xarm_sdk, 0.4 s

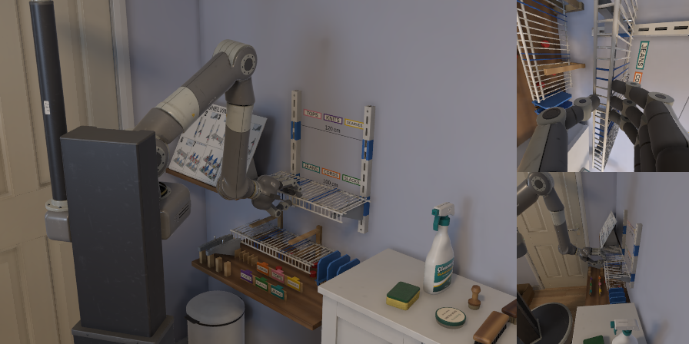R 610 -270 308, 78 -47 -41, 35 -21 91, 15, tips 0 -17 173, 30 22 177, 0 21 177, -30 22 177. Base. Camera -1366 -697 1131, 91 25 -34, 26 -97 0
arm.set_servo_cartesian([609.6, -269.8, 308.3, 114.4, 0.0, 59.0])
arm.set_gripper_position(85)
arm.move_thumb(0.0, -17.3, 172.5)
arm.move_index(30.3, 21.9, 176.7)
arm.move_middle(0.0, 21.3, 176.6)
arm.move_ring(-30.3, 21.9, 176.6)
base.move(0.0, 0.0, 0.0)

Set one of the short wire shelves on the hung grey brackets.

arm.set_servo_cartesian([609.2, -269.9, 298.1, 114.1, 0.2, 59.0])
arm.set_gripper_position(5)
arm.move_thumb(0.0, 13.3, 154.0)
arm.move_index(30.3, 2.5, 169.2)
arm.move_middle(0.0, 4.6, 169.8)
arm.move_ring(-30.3, 3.7, 169.7)
